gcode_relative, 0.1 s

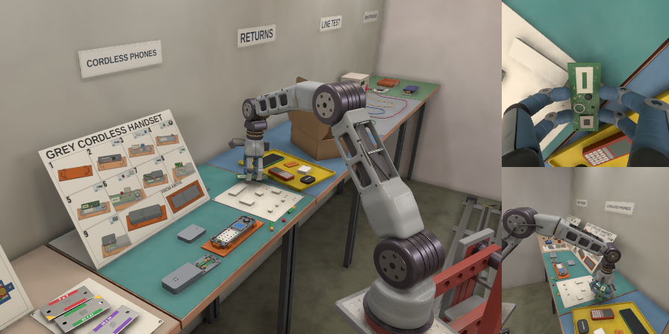R 394 -632 822, 7 3 -100, -39 -92 -5, 36, tips 18 -26 130, 18 25 131, -18 25 131, -18 -26 131. Base. Camera 1078 524 1467, -46 -79 -41, -87 50 2

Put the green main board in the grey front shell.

G91 G1 X11.7 Y14.9 Z12.3 A-0.1 B0.3 C2.8 S20.9
